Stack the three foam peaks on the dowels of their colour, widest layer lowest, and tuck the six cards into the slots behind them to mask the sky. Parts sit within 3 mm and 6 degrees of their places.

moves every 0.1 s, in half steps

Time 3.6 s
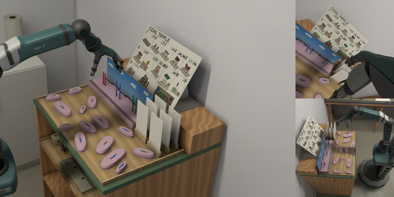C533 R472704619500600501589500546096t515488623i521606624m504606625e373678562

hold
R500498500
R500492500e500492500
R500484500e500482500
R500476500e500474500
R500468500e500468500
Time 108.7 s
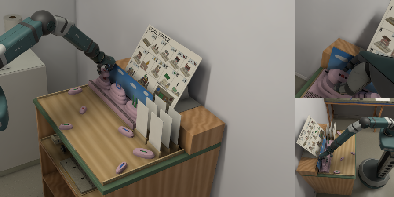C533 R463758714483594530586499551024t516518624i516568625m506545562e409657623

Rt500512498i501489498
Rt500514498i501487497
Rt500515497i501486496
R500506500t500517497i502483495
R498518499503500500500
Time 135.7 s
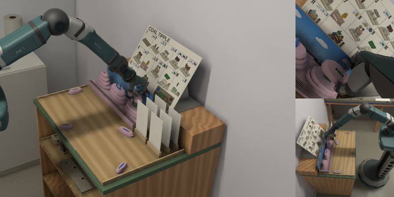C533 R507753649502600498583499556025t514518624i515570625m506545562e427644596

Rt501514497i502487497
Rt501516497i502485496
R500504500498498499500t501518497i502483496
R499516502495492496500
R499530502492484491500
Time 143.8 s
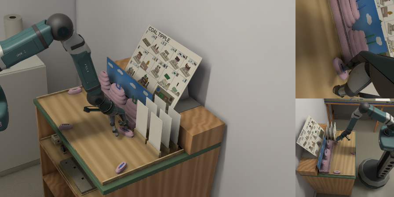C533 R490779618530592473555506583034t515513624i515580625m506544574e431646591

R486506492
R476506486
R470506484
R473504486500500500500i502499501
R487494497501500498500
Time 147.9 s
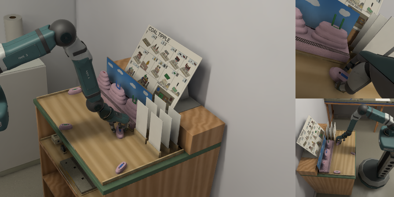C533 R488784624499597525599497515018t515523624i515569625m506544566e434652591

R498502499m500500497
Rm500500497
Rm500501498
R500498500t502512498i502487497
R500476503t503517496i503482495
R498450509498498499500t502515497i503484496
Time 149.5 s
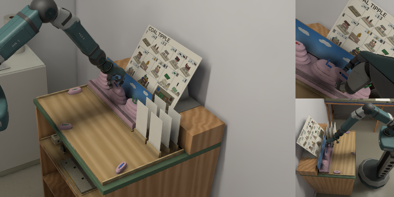C533 R479749672493599516586498551019t515523624i515568625m506545563e415636604

R499486583495482496500t500509498i501491498
R516510554t500508499i501492499
R517516526500498500500t500510498i501490498
Rt500508498i501491498
hold
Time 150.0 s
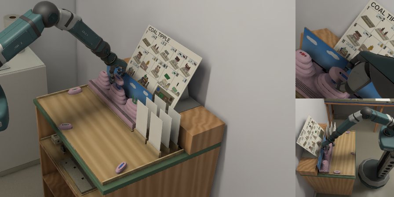C533 R481749685493599512581498558019t515523624i515569625m506545563e415643610

hold
Ri501492498
hold
hold
R503502500
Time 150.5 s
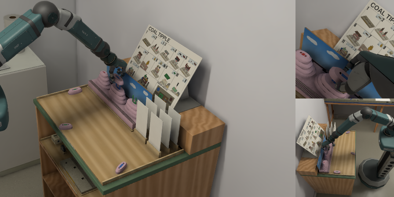C533 R481749685494599513581498558019t515522624i515568625m506545563e415642610

R507506501498498499500
R506508499
R503506500
R500508500
R500512500
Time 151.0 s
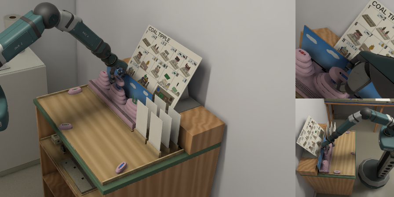C533 R482751685494599512581498559019t515522624i515568625m506545563e416644610

R500514500497492495500
R499514502492484491500
R499510502493486492500t500511498i501491498
Rt499512498i501490498
Rt499514497i502488497
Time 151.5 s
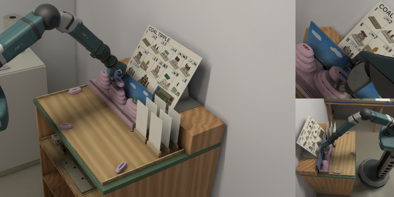C533 R482753685498600508576496565019t517522624i515568625m506545563e416645611

R500504500t498516497i502486497
R500508500t499518496i503484496
R500520500502504501500
R501532498503506502500t498518496
R501536498503506502500
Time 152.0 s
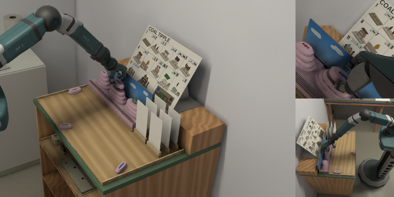C533 R482756685497600510577496563019t516522624i515568625m506545563e417647611

R500532500
R500524500
R500520500
hold
R500510500
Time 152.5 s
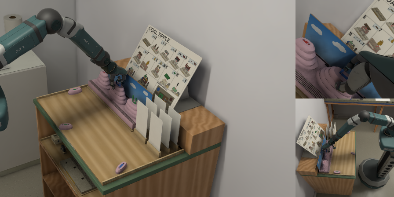C533 R482760685497599510578496562019t516522624i516568625m506545563e418650612

hold
hold
R500502500t499513498i502488497
R500494500t499504499i500496499
R498470499t500499500i500501500
R493446499500498500500t500497500i500503500
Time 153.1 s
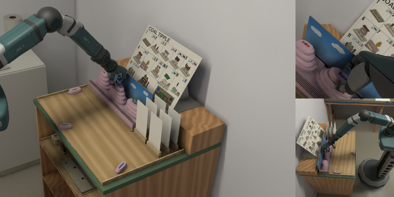C533 R482756685497599510578496562020t516522624i515568625m506545563e417648612

R466446504494486495500t500495500i500505500
R437470512486472492500t500491500i500512500m500499505
R411506522480456487500m500498507
R394536528479446481500i500507500m500498508
R384550531480440477500m500500506
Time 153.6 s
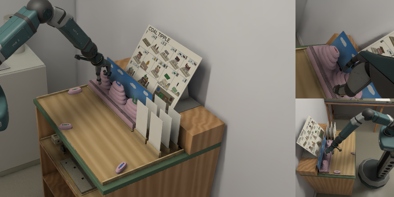C533 R461756689509600496551499586033t516513624i515580625m506543570e409641614

R382550530481438475500m500501504
R382550527484440475500m500501503
R383552525488440473500
R387552523491442473500
R397550521494448475500
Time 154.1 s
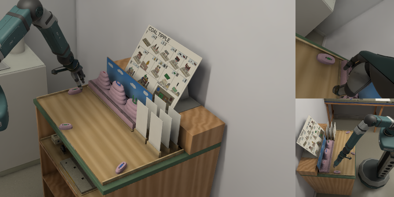C533 R433769696537593497498505600035t516512624i515581625m506544574e397644624

R425550515498466483500
R460546509500482490500
R482528504
R493508502500498500500
hold
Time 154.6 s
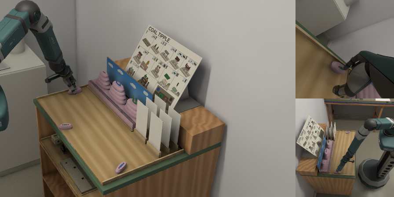C533 R425777698543590501485506599035t516512624i515581625m506544574e393650628

hold
R500510500
R500518500
R499516502
R500508497
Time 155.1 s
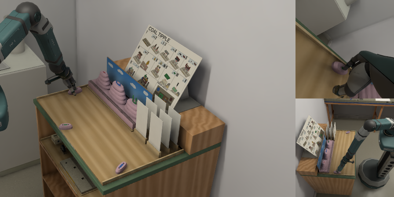C533 R425779698543590501485505599035t516512624i515580625m506544574e393652629

R499506482499502502500i500501500
R500506467
R499506459499502502500
R499506456499502502500
R499504459497502500500i502498501
